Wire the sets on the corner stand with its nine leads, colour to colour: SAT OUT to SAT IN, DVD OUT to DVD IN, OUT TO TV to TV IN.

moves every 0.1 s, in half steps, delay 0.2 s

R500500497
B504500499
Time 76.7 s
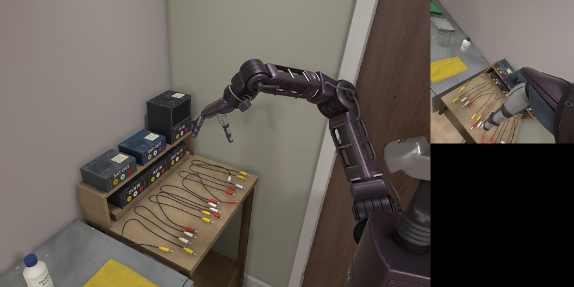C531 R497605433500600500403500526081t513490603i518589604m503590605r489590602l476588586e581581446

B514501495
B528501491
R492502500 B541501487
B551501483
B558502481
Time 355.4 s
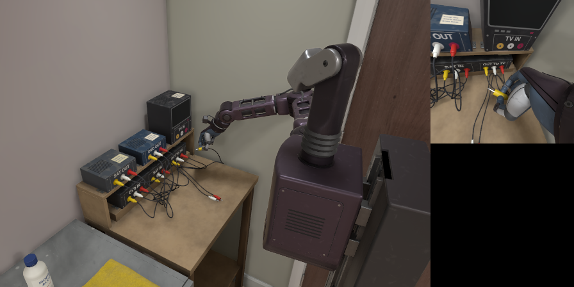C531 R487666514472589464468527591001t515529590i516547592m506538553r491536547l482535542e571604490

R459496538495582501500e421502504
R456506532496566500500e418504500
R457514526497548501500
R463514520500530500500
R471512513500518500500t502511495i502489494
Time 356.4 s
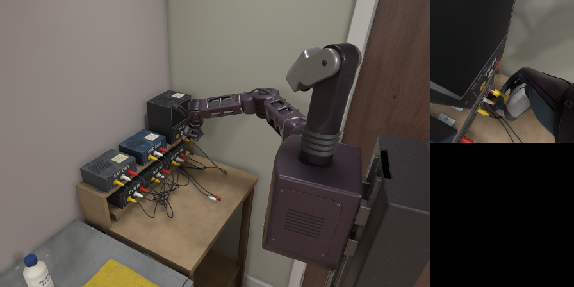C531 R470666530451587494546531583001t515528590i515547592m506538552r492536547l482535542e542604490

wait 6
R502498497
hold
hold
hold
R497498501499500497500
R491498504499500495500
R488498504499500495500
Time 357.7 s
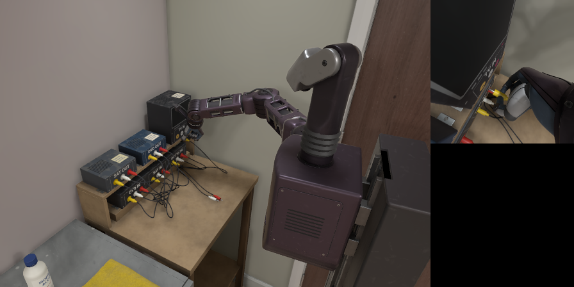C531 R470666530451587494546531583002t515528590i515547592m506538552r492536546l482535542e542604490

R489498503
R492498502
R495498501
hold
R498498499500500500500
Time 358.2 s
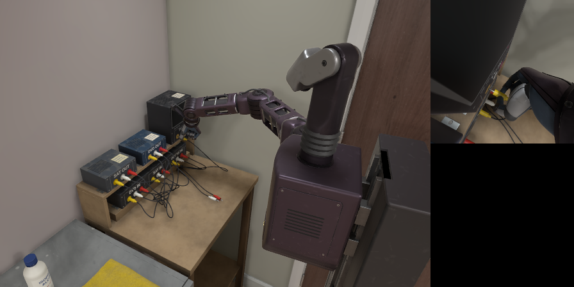C531 R467666532454589493547531583002t515528590i515547592m506538552r492536546l482535542e538605489

hold
hold
hold
hold
R501498498504502505500t501509496i502491495m500500501r500500501l500500501
R499496497506506510500t501512494i502489493
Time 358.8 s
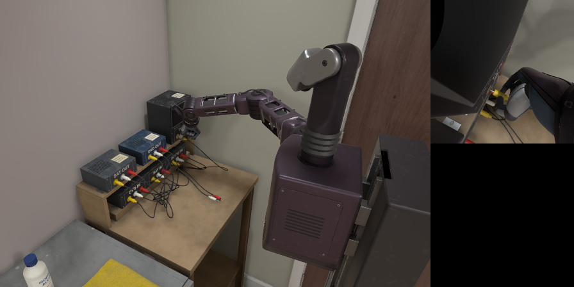C531 R467666532454589493547531583002t515528590i515547592m506538552r492536546l482535542e537605489

R500496496508508514500i502488492
R499496495510508515500
R498496496507506511500r500500499
R497496498503504507500
R493498500501504503500t502513494i502487492
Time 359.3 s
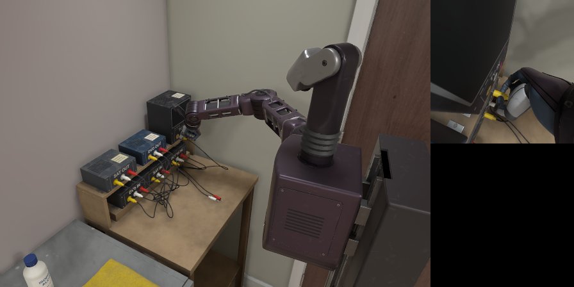C531 R466666532446584501548530582001t515529590i516547592m506538553r492536548l481535543e540605489

R490498501500506500500t503516492i503485490
R486496501499506497500t503518490i503483488
R483496501501508498500t504520488i504481486
R483498501500508500500t505522486i505479483
R486498501501508503500t506524484i506477481
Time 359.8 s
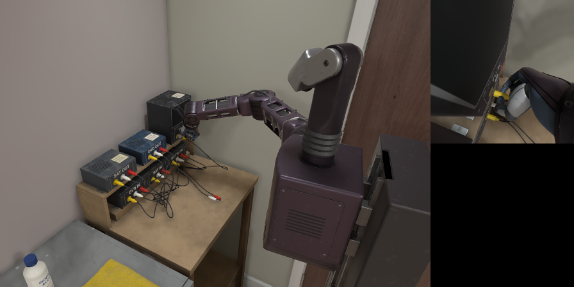C531 R465666533445583504552530580001t514529590i516547592m506538553r492536547l481535543e539606489

R483498501501506503500
R482498503502506501500t506523484
hold
hold
hold
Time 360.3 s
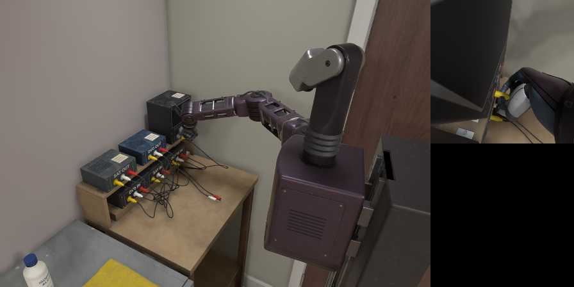C531 R464665533445583509557530576000t512530590i515547592m506538553r492536547l481535543e535606488

hold
hold
hold
R487498499
R484498500
hold
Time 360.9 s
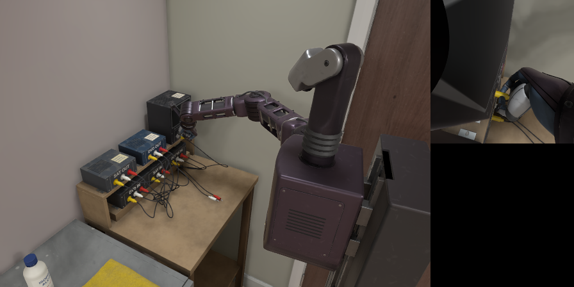C531 R463666534445583509557530576000t512530590i515548592m506538553r492536547l481535543e535606488

R486498501
R496500500
R505500496
R508500495
hold
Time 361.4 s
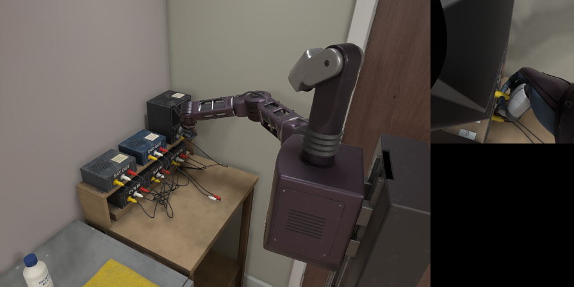C531 R463666533444583509557531576000t512530590i515547592m506538553r492536547l481535543e535606488

hold
Rt507523483i506477480
hold
R501498498t503513493i503487492
Rt499500500i500499500
R500498500t500498500i500502500
Rt500496500i500504500
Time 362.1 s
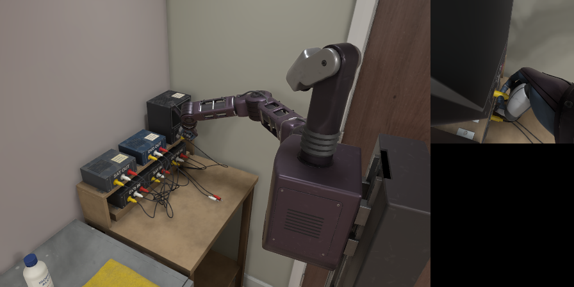C531 R464666533445583508557530577000t514529591i515547592m506538553r492536547l481535543e536606488

R499500497t500493500i499509499m500499502r500500501l500500501
Rt501493500i499508499m500500505r500497503l501498503e498492499
R502496497500498500500t501498499i500504499m500500505r500498505l500499503
R507490497500494500500t501501500m500500505r500499503l501498504
R516484493500488500500i500499500m500500504r500500502l501499503
